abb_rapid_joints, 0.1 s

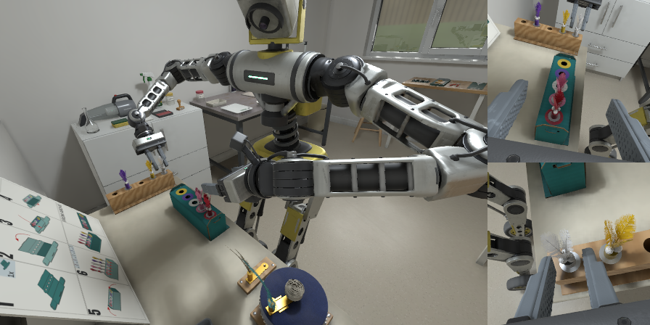R joints 52 85 -81 104 -52 56 -93, 337 -302 869, 2 67 -74, 100 -2 0, 28. L joints 45 70 -58 122 -51 46 -67, 349 106 1001, 1 -91 -42, -100 -2 0, 80. Torso joints 428. Base. Camera 601 463 1294, -58 -64 -50, -72 69 -4
T_ROB_R: MoveAbsJ [52.5,85.0,-81.0,104.2,-52.4,55.5,-93.0], vmax, fine, tool0;
T_ROB_R: g_MoveTo 28.3;
T_ROB_L: MoveAbsJ [44.8,70.1,-58.2,122.0,-51.3,45.6,-66.6], vmax, fine, tool0;
T_ROB_L: g_MoveTo 80.2;
Set_torso [428.0];
Set_base [0.0,0.0,0.0];

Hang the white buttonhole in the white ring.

T_ROB_R: MoveAbsJ [51.7,83.6,-81.5,104.4,-53.7,53.7,-92.0], vmax, fine, tool0;
